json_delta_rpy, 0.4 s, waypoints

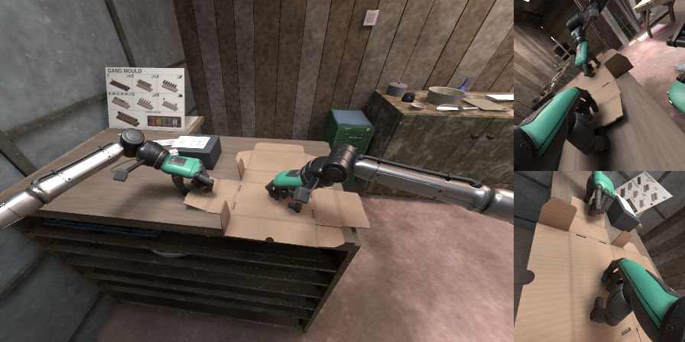R 507 -25 8, 1 1 -100, 59 80 1, 18, tips 14 24 104, 17 70 105, 6 43 74, -10 40 65, -21 39 59. L 520 217 17, 1 -26 -97, -4 96 -26, 16, tips 18 -25 106, 17 -68 107, 6 -43 75, -10 -40 66, -21 -39 59. Base. Head 6 32. Camera 143 9 422, 77 8 -63, 10 -100 -1

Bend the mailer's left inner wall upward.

{"right": {"position": {"x": -0.6, "y": -1.6, "z": -17.2}, "rotation": {"roll": -0.1, "pitch": 0.7, "yaw": -0.1}, "grip": 0.22, "thumb": {"thumb_x": 2.8, "thumb_y": -2.4, "thumb_z": 2.3}, "index": {"index_x": -0.8, "index_y": 1.3, "index_z": 3.0}, "middle": {"middle_x": 0.0, "middle_y": 0.0, "middle_z": 0.1}, "little": {"little_x": 0.3, "little_y": 0.0, "little_z": 0.2}}, "left": {"position": {"x": 1.4, "y": -17.7, "z": 30.9}, "rotation": {"roll": 7.2, "pitch": 0.7, "yaw": 0.0}, "thumb": {"thumb_x": -0.9, "thumb_y": 0.0, "thumb_z": 0.0}, "index": {"index_x": 0.0, "index_y": 0.9, "index_z": 0.0}, "middle": {"middle_x": 0.0, "middle_y": 0.0, "middle_z": 0.1}, "ring": {"ring_x": 0.0, "ring_y": -0.1, "ring_z": -0.7}, "little": {"little_x": 0.1, "little_y": 0.0, "little_z": -0.1}}, "head": {"pan": -0.1, "tilt": 0.0}}
